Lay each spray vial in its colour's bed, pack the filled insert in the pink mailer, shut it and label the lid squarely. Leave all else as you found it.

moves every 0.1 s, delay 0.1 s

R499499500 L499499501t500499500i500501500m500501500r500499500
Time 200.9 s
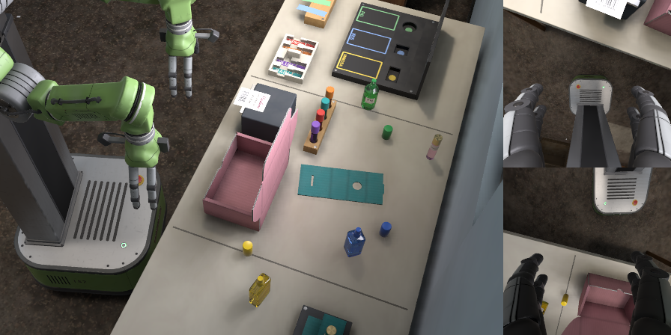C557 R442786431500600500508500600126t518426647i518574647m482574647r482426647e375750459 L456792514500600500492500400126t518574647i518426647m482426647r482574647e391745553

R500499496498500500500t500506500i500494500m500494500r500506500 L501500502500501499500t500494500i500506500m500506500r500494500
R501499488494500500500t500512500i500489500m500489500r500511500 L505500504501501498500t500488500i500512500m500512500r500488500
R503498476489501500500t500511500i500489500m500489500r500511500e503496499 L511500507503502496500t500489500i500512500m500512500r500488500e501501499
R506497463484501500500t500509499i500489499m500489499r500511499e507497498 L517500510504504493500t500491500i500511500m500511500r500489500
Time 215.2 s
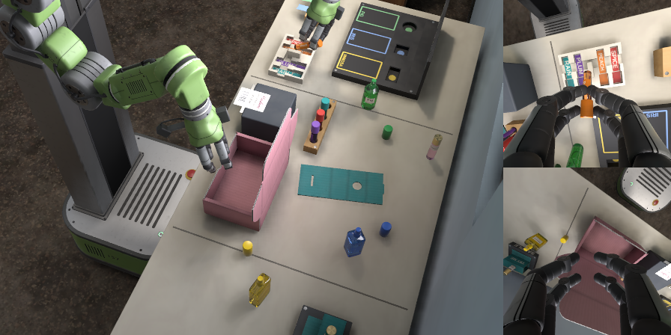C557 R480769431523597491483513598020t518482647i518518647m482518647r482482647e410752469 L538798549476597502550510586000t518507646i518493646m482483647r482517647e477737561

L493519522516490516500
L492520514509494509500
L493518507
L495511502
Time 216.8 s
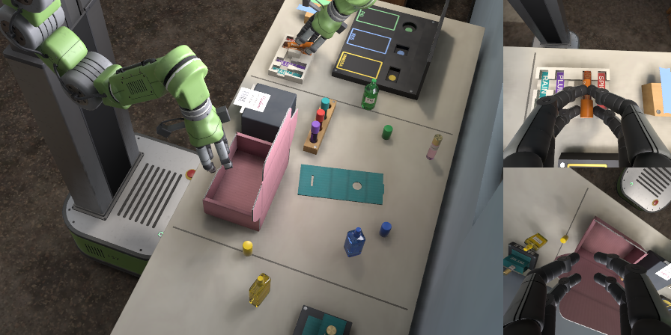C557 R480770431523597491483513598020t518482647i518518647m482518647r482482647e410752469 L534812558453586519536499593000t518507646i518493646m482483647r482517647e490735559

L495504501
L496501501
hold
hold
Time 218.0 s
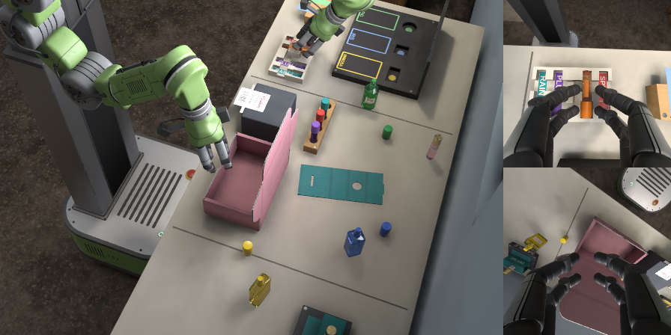C557 R480769431523597491483513598020t518482647i518518647m482518647r482482647e410752469 L533814559454587519536499593023t518520647i518481647m482479647r482521647e489737559

hold
L499498500
L499489500
L499480500499501499500
L500473495495504497500
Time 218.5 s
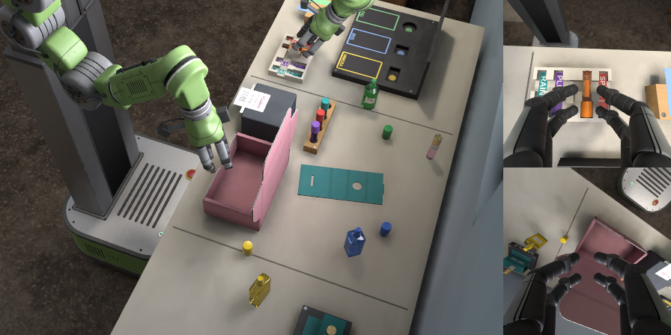C557 R480770431523597491483513598020t518482647i518518647m482518647r482482647e410752469 L534812559454587519536499593027t518521647i518479647m482478647r482522647e489736559

L501472488490509493500
L503479479483515489500
L504488473477520485500
Re501499499 L505493470474522483500e470524507
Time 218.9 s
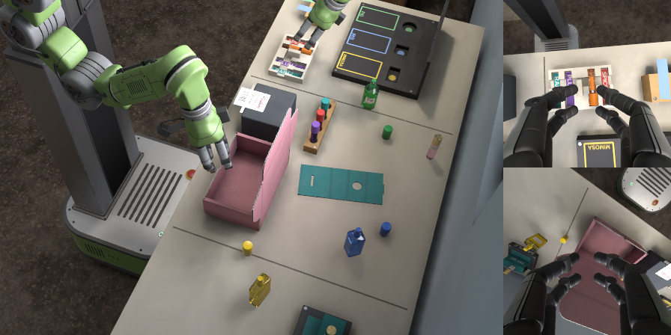C557 R480770431523597491483513598020t518482647i518518647m482518647r482482647e410752469 L535802554464593511548508588027t518521647i518478647m482478647r482522647e481735560

L506494470473522483500
L506494471473522483500
L507494471473522482500
L506495471473522482500
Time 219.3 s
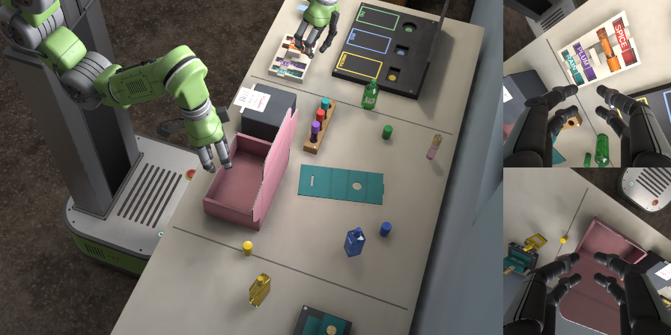C557 R479769431523597491483513598020t518482647i518518647m482518647r482482647e410751469 L538800540487598482576521562027t518521647i518478647m482478647r482522647e470744563

L506496471473522483500
L507496471473522483500
L508497470473522482500
L507500468474521483500
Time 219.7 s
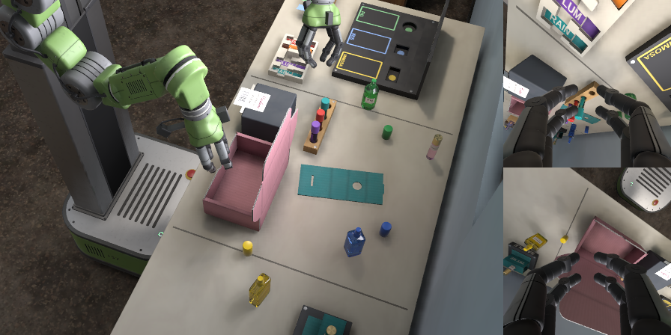C557 R480769431523597491483513598020t518482647i518518647m482518647r482482647e410751469 L541798527499586448595517526027t518521647i518478647m482478647r482522647e465750565

L506505468478518486500
L503510473486511491500
L501512480
L499508490
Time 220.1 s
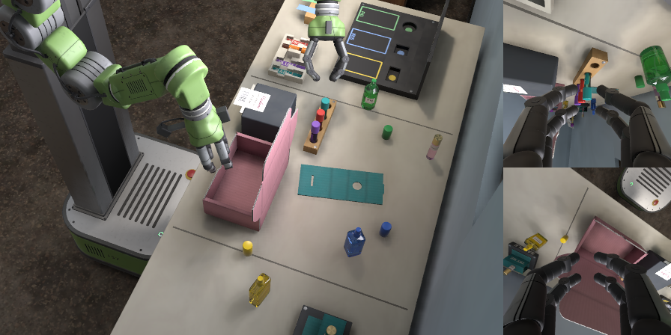C557 R480770431523597491483513598020t518482647i518518647m482518647r482482647e410752469 L544799513498567426600501498027t518521647i518478647m482478647r482522647e468754565

hold
hold
hold
L499504495
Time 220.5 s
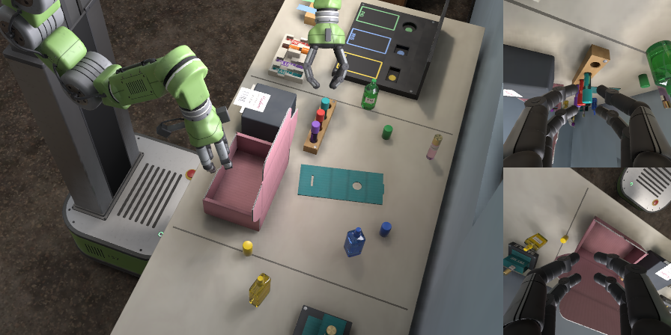C557 R480769431523597491483513598020t518482647i518518647m482518647r482482647e410752469 L544801511498566425600500498027t518521647i518478647m482478647r482522647e468754565

L499509490
L498512485499500500500
L499513484
L498512485
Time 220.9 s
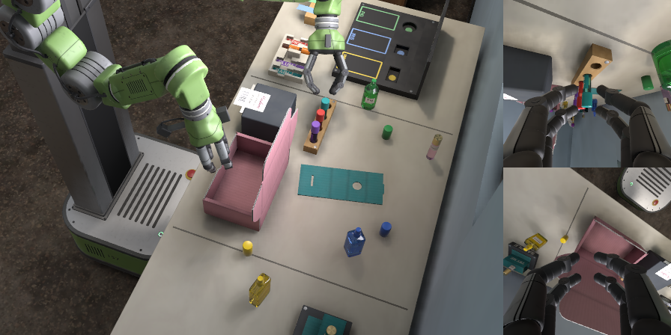C557 R480770431523597491483513598020t518482647i518518647m482518647r482482647e410752469 L544804507498566425600500498027t518521647i518478647m482478647r482522647e469755564

L498509489
L498505494
hold
hold
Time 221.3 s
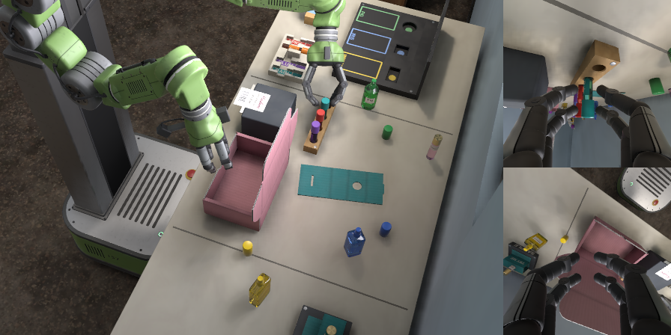C557 R480770431523597491483513598020t518482647i518518647m482518647r482482647e410752469 L544808502498565424600500498027t518521647i518478647m482478647r482522647e469755562

hold
Lt500495500i500506500m500505500r500495500
hold
Lt500494500m500505500r500495500
Lt500495500i500506500m500505500r500495500
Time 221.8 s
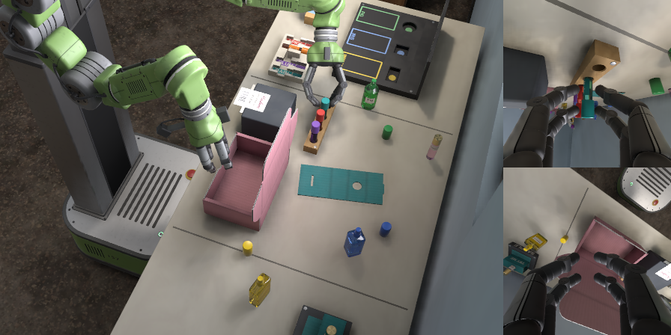C557 R480770431523597491483513598020t518482647i518518647m482518647r482482647e410752469 L544808502498565424600500498020t518518647i518482647m482481647r482519647e469755562

Lt500495500i500506500m500506500r500498500
Lt500495500i500506500m500501500r500500499
Lt500495499i500506499m500500499r500500499
Lt500495500i500506500
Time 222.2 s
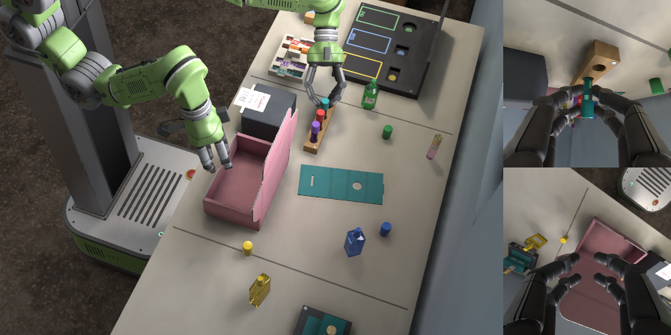C557 R480770431523597491483513598020t518482647i518518647m482518647r482482647e410752469 L544808502498565424600500498007t518512647i518488647m482484648r482518647e469755562

Lt500495500i500506500
Lt500496500
Lt500499499i500503498m500504499r500496499
Lt500498498i500505497m500506498r500494498
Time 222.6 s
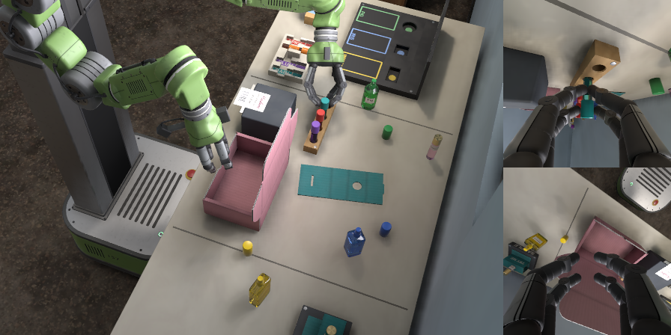C557 R480770431523597491483513598020t518482647i518518647m482518647r482482647e410752469 L544808502498565424600500498000t518507647i518493647m482483647r482518647e469755562

L499494500
L500485500t500496499i500505498m500507499r500494499
L498475507m500507499r500494499
L494468519501499501500
L491471527506494505500m500506498r500494498
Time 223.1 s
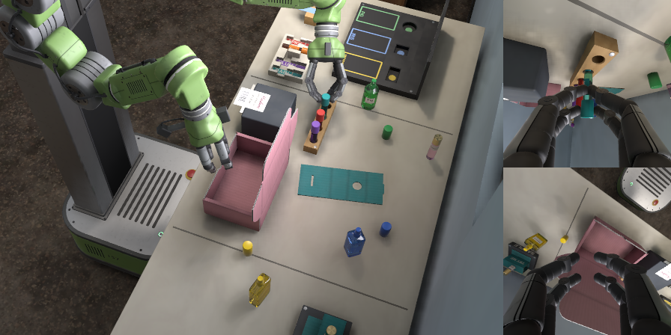C557 R480770431523597491483513598020t518482647i518518647m482518647r482482647e410752469 L544803503499565424600500498000t518507647i518494646m482484647r482517647e468755562

L489481529515487511500
L488491526522482515500
L489498521524481517500
L490501517525480517500
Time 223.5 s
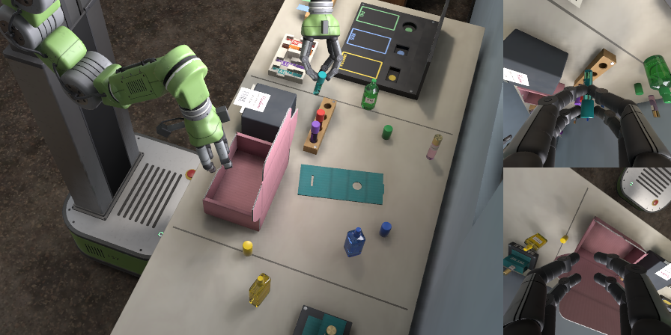C557 R479769431523597491483513598020t518482647i518518647m482518647r482482647e410751469 L540795514501578437598511515000t518506647i518494647m482484647r482517647e463752564

L491503516525480517500t500498498
L492503516525480517500
L492503517524480517500
L491503517524480517500i500504498
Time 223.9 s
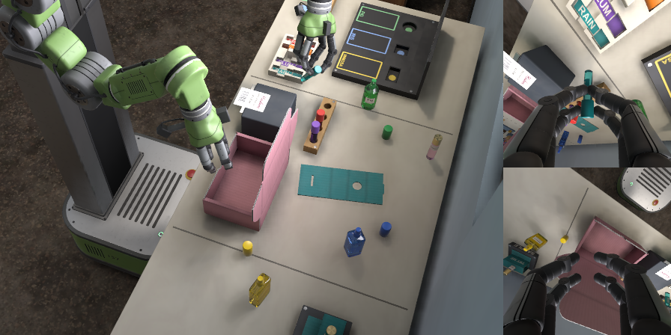C557 R480770431523597491483513598020t518482647i518518647m482518647r482482647e410752469 L536796522493594467585523548000t518507646i518494646m482484647r482517647e465747561

L491503516525480517500
L492503516525480516500
L492504517525480516500
L491509517523480516500
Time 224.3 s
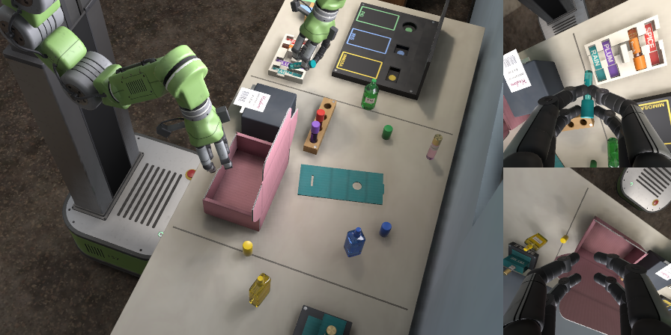C557 R480769431523597491483513598020t518482647i518518647m482518647r482482647e410752469 L532798530475597497561518577000t518507646i518494646m482484647r482517647e474738555

L489515516522481515500
L489519513517486511500
L491520508
L493517504502498501500
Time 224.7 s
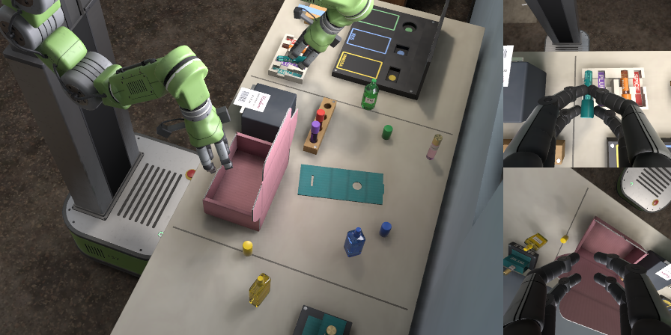C557 R480770431523597491483513598020t518482647i518518647m482518647r482482647e410752470 L528804537454587517537501593000t518507646i518494646m482484647r482517647e485731551

hold
hold
hold
Lt500498499
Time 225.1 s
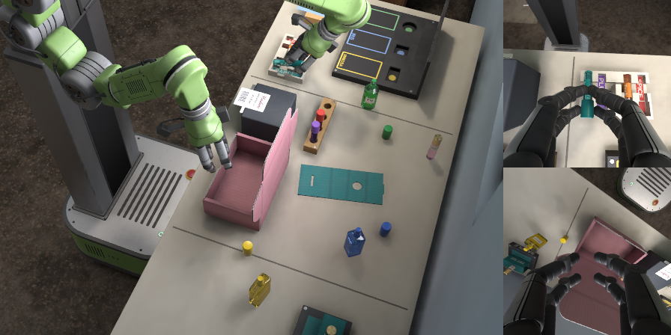C557 R479769431523597491483513598020t518482647i518518647m482518647r482482647e410751470 L526808538453586517535500594000t518507646i518494646m482484647r482517647e485733551

L499503500
L498508500500499500500
L498511500
L498511500
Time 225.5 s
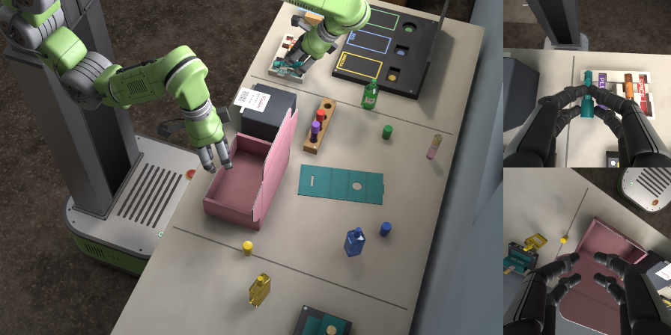C557 R480770431523597491483513598020t518482647i518518647m482518647r482482647e410752469 L526810537453586517534500594000t518507646i518494646m482484647r482517647e485734551

L497509501
L496507502
L496504502
L497501501
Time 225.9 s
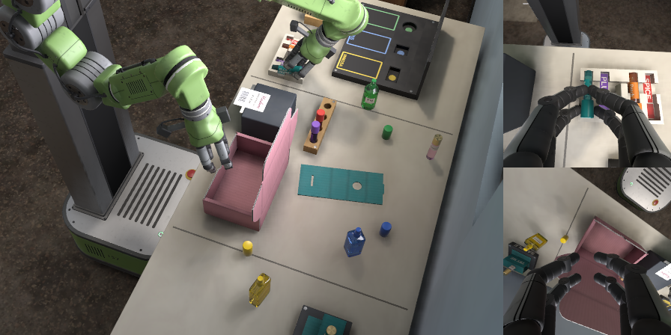C557 R480770431523597491483513598020t518482647i518518647m482518647r482482647e410752470 L525814538453586517534500594000t518507646i518494646m482484647r482517647e485736551

hold
hold
L499499500500499500500
hold
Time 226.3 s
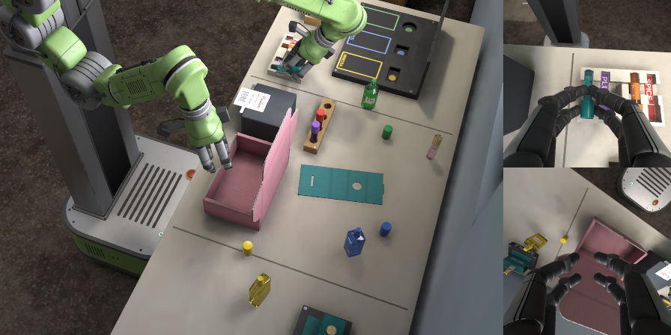C557 R480770431523597491483513598020t518482647i518518647m482518647r482482647e410752470 L525814538453586517534500594000t518507646i518494646m482484647r482517647e485737551

hold
Lt500499499i500501499m500505498r500495498
Lt500506500i500494500m500501499r500499499
Lt500513501i500486501m500496500r500503500
Lt500514501i500484501m500495500r500504500
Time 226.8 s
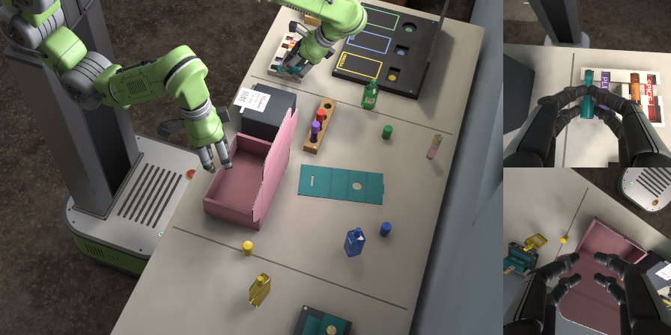C557 R480770431523597491483513598020t518482647i518518647m482518647r482482647e410752470 L525814538453586517533500594000t518508646i518493646m482484647r482517647e485736551

Lm500494500r500504500
Lm500497500
Lt500501500i500498500r500501500
Lt500499500
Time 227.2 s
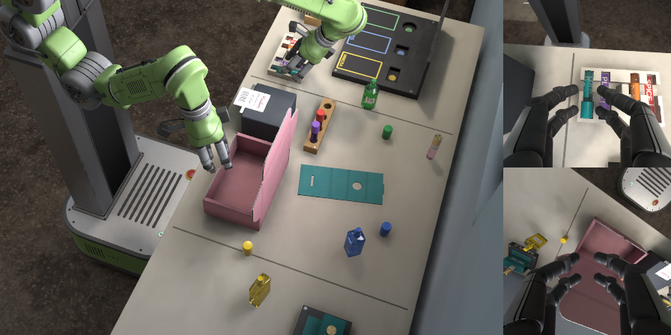C557 R480770431523597491483513598020t518482647i518518647m482518647r482482647e410752470 L525814538453586517533500594028t518522647i518478647m482478647r482522647e485736551

L499495500t500499500
L499486500
L500477498497503499500
L502472495492508496500
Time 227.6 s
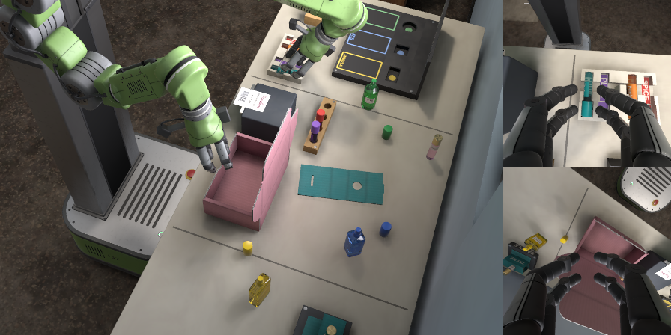C557 R480770431523597491483513598020t518482647i518518647m482518647r482482647e410752470 L525811538453587516534500594027t518521647i518478647m482478647r482522647e484735551

L505476490486513493500
L508484485480519490500
L511491483476523489500
L512494482475524488500
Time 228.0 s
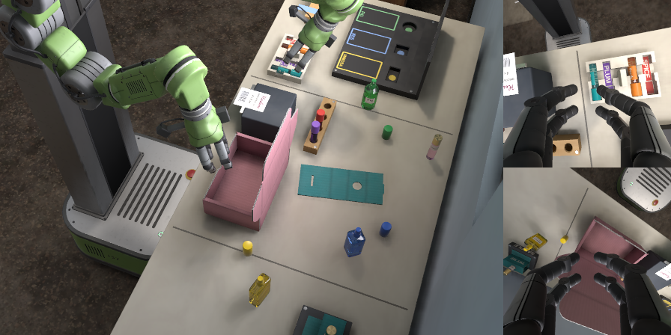C557 R479770431523597491483513598020t518482647i518518647m482518647r482482647e410751470 L528802532466594505554516583027t518521647i518478647m482478647r482522647e478734553

L512494482475523487500
L511495481474523487500
L512494481474524487500
L512495482474524487500
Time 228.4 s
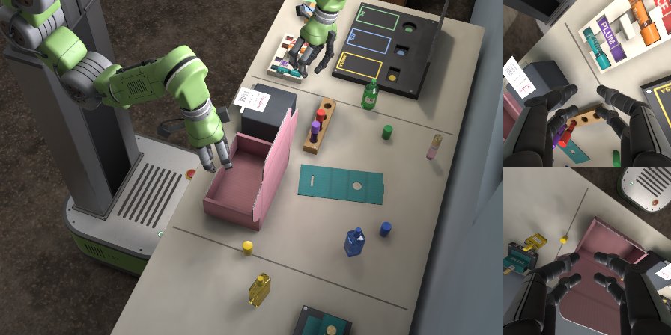C557 R480770431523597491483513598020t518482647i518518647m482518647r482482647e410751469 L534800523480596479581528551027t518521647i518478647m482478647r482522647e472741557

L512495482474524487500
L512495482474524487500
L513495481474524486500
L513496481474523486500
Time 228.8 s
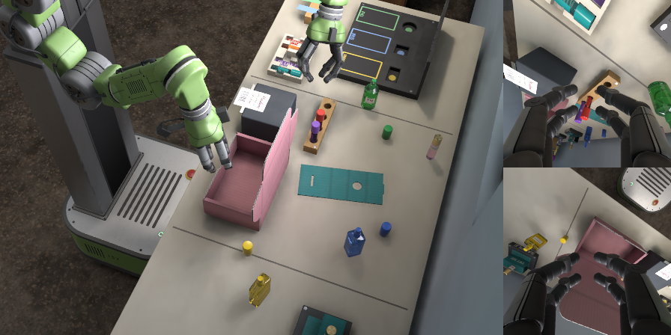C557 R480770431523597491483513598020t518482647i518518647m482518647r482482647e410752469 L540798515484585450597523509027t518521647i518478647m482478647r482522647e473746560

L512499480475522487500
L509502477477521489500
L505506477483515492500
L499510481492507495500
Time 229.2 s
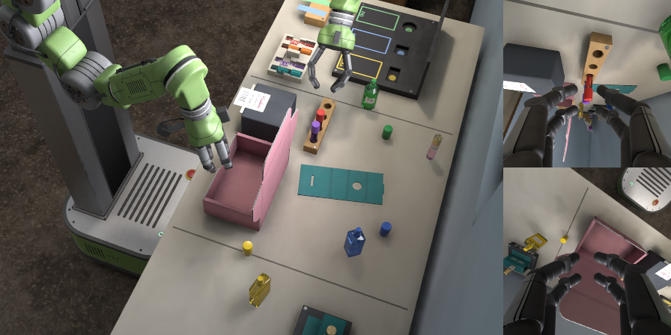C557 R480769431523597491483513598020t518482647i518518647m482518647r482482647e410752469 L544798505478568430596503473027t518521647i518478647m482478647r482522647e481747561

L496509488498502498500
L496504495
hold
hold
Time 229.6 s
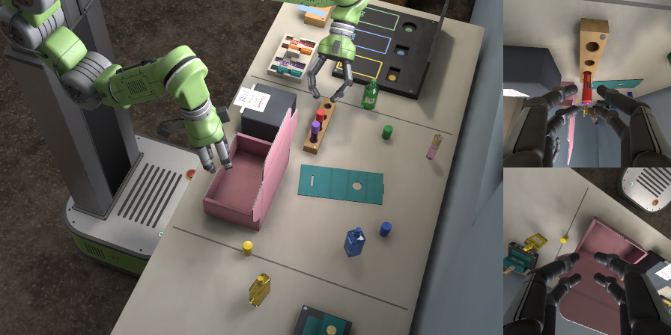C557 R480770431523597491483513598020t518482647i518518647m482518647r482482647e410752470 L544801500477565428595500470027t518521647i518478647m482478647r482522647e483747559

hold
L498504495
L496509490
L494512487
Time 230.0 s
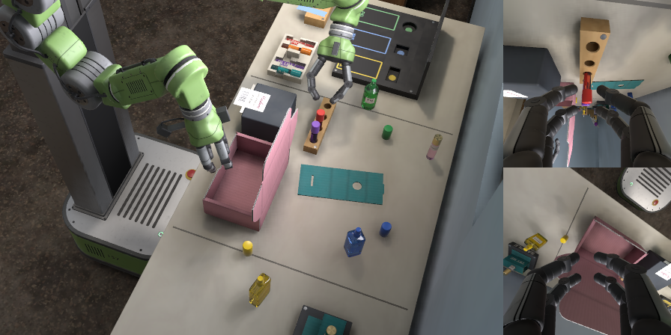C557 R480770431523597491483513598020t518482647i518518647m482518647r482482647e410752469 L543802499477565428595500470027t518521647i518478647m482478647r482522647e483748559

L494513486500499500500
L494512487
L495510489
hold
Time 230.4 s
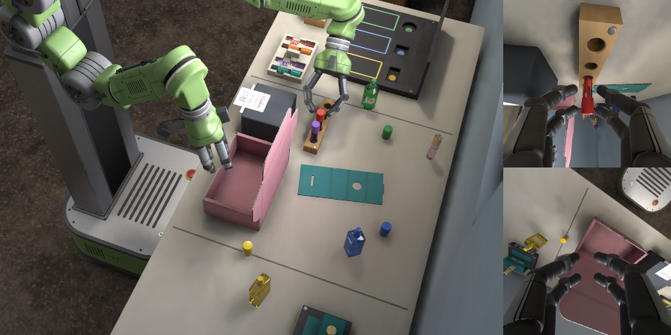C557 R480770431523597491483513598020t518482647i518518647m482518647r482482647e410752470 L541807494478565428596500471027t518521647i518478647m482478647r482522647e482749557

hold
hold
hold
L499499500t500495500i500506500m500506500r500495500
hold
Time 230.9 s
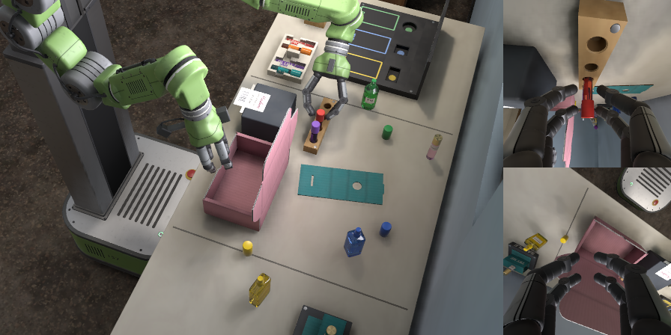C557 R480770431523597491483513598020t518482647i518518647m482518647r482482647e410752470 L541808493478565428596500471027t518521647i518478647m482478647r482522647e482749556

Lt500495500i500506500m500506500r500495500
Lt500495500i500506500m500506500r500495500
Lt500495500i500506500m500501500r500499500
Lt500495500i500506500m500501499
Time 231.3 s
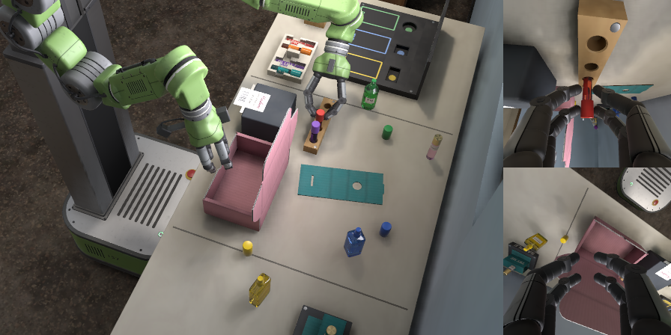C557 R480770431523597491483513598020t518482647i518518647m482518647r482482647e410752470 L541808492478565428596500471013t518514647i518485647m482484648r482518647e482749556

Lt500495500i500506499r500500499
Lt500495500i500506499
Lt500495500i500506500
Lt500495500
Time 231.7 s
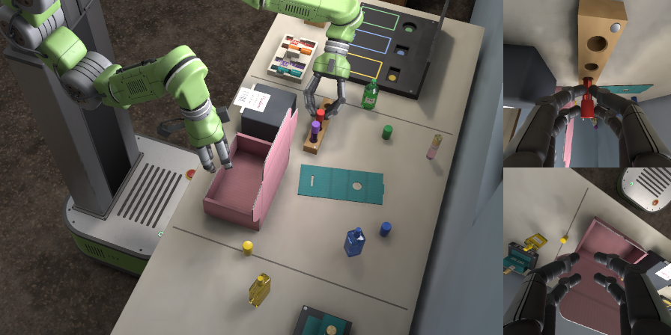C557 R480770431523597491483513598020t518482647i518518647m482518647r482482647e410752470 L541808492478565428596500471000t518508647i518492646m482483647r482519647e482749556

Lt500497498i500504498m500506498r500493498
Lt500493496i500511494m500514495r500486495
L499494500t500499498i500503497m500506498r500494498
L499485500
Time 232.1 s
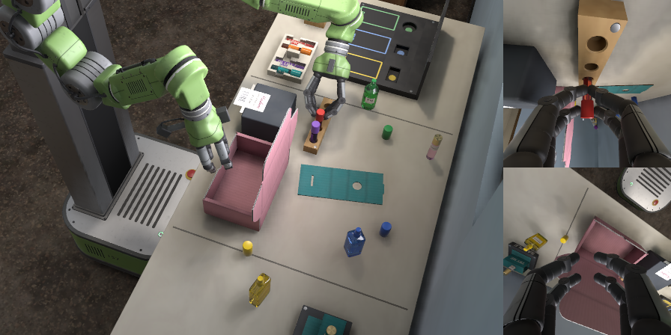C557 R480770431523597491483513598020t518482647i518518647m482518647r482482647e410752470 L541808492478565428596500471000t518506646i518494646m482485646r482517646e482749556

L499475507
L500469518501500500500
L499471531505495503500
L498480542513487507500
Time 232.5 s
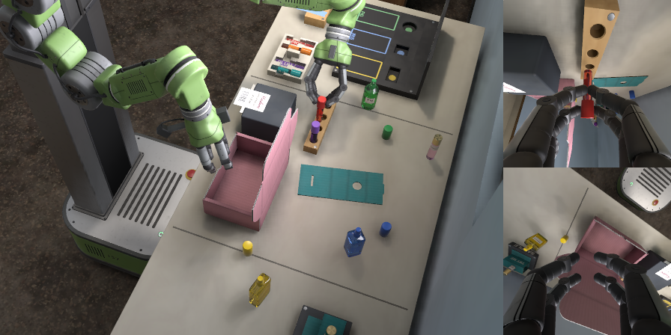C557 R480770431523597491483513598020t518482647i518518647m482518647r482482647e410751470 L541798497479566428596500472000t518507646i518494645m482485646r482518646e480749558

L497491545520482510500e487499509
L497497542523479512500e491497505
L497501539524478513500e495495502
L498503539525478513500
